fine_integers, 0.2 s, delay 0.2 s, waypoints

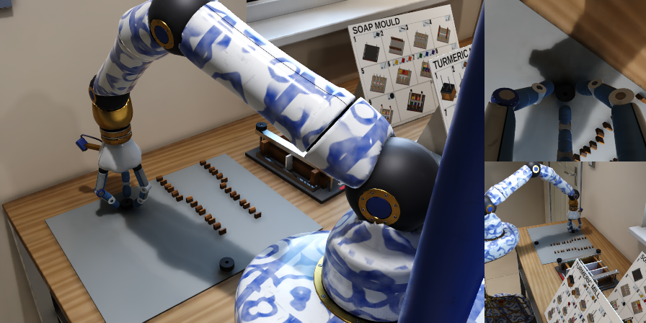R 621 27 30, 0 0 -100, -14 -99 0, 34, tips 0 -25 147, 22 12 146, -22 12 147. Base. Camera -131 470 662, 57 -62 -54, -73 -68 1
62127,2686,2952,-31314,2153,69,3410,0,-2523,14654,2155,1222,14646,-2197,1223,14672,0,0,0

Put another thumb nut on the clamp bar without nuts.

62140,2693,2123,-31315,2161,45,3337,0,-2525,14650,2129,1219,14616,-2113,1273,14679,25,59,0
